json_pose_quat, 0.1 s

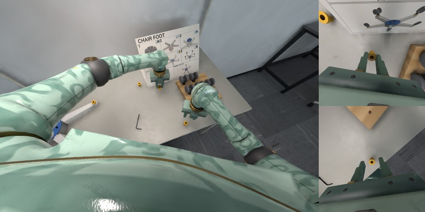R 358 -108 80, 0 0 -100, -7 -100 0, 40. L 546 94 57, 0 -1 -100, 33 -94 1, 23. Base. Camera 114 12 617, 45 9 -89, 19 -98 0
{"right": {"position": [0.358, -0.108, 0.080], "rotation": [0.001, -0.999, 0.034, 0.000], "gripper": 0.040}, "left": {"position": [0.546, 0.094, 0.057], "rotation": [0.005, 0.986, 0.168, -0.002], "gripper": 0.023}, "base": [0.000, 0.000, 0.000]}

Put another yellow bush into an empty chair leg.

{"right": {"position": [0.351, -0.089, 0.080], "rotation": [0.003, -1.000, 0.004, 0.001]}, "left": {"position": [0.546, 0.093, 0.057], "rotation": [0.005, 0.986, 0.168, -0.001], "gripper": 0.000}}
